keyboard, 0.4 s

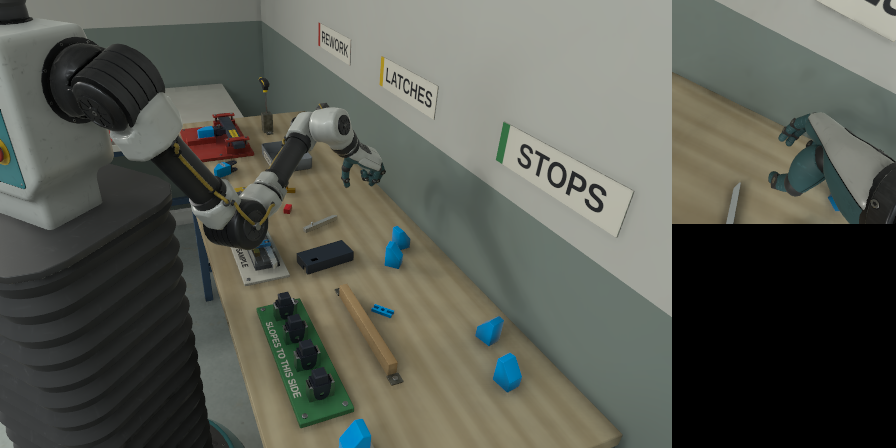R 70 579 1157, -10 96 25, 93 0 36, 49, tips 14 15 124, 24 79 125, 7 79 125, -10 40 66, -21 39 60. Base. Camera 710, 1 52 85, 100 -2 0

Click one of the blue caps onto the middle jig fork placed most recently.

> d40 f11 s38 e31
